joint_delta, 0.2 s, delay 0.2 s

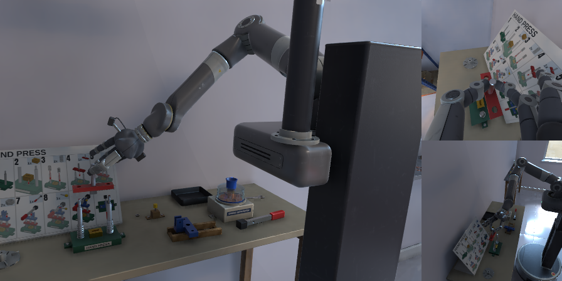R joints 11 65 50 115 -6 -19 35, 527 449 238, 25 75 -61, 96 -28 5, 7, tips 0 -16 175, 30 100 175, 0 14 177, -30 100 174. Torso joints 978. Base. Camera -539 572 558, 88 -44 -20, -43 -90 5

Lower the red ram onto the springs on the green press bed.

R498493498535515466504493t500529485i500500500m500459475r500500500 B500500500
